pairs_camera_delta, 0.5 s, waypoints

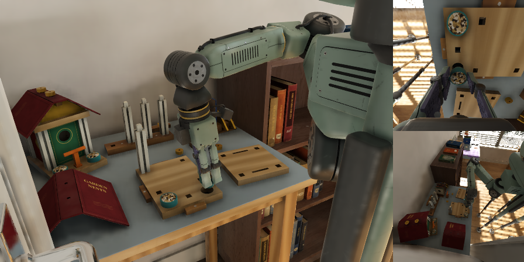R 22 96 676, 17 87 47, -45 -36 82, 37. Base. Camera 432, -4 -91 -41

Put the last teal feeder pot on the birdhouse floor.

position x=-1 y=+7 z=+0 rotation rx=-0.3 ry=+0.0 rz=+0.3 grip=-9 | base forward=+0 left=+0 turn_left=+0.0
